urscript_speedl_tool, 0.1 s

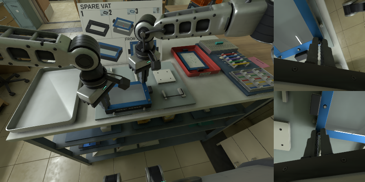R 29 347 354, 0 100 0, -83 0 -56, 7. L -113 347 223, 0 100 -1, -46 -1 -89, 7. Base. Head -10 50. Camera 412, 0 77 64, 100 0 0

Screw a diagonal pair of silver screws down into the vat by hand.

speedl(in_tool([0.000, 0.000, 0.000, -0.01, 0.00, 2.23]), a=5) # right
rq_move(255) # right
speedl(in_tool([0.000, 0.000, 0.000, -0.01, -0.01, 2.26]), a=5) # left
rq_move(255) # left
set_base([0.000, 0.000, 0.00])
set_head([0.00, 0.00])
